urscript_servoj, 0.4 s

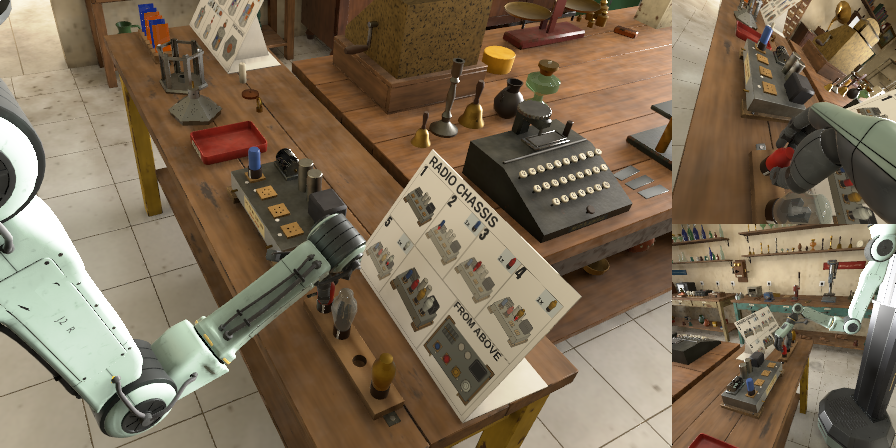R joints 25 5 107 26 -85 -41, 557 -111 882, 0 0 -100, 94 34 0, 31, tips 19 31 149, 31 82 150, 8 81 150, -13 48 80. Torso joints 705. Base. Camera -118 -428 1683, 69 32 -65, 47 -88 7
servoj([0.4384, 0.0931, 1.8640, 0.4467, -1.4780, -0.7195])
rq_move(186)
set_thumb([0.019, 0.031, 0.149])
set_index([0.031, 0.082, 0.150])
set_middle([0.008, 0.081, 0.150])
set_ring([-0.013, 0.048, 0.080])
set_torso([0.705])
set_base([0.000, 0.000, 0.0000])

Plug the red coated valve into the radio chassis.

rq_move(231)
set_thumb([0.021, 0.052, 0.143])
set_index([0.029, 0.073, 0.148])
set_middle([0.008, 0.072, 0.146])
set_ring([-0.013, 0.048, 0.076])
set_base([0.000, 0.000, 0.0002])
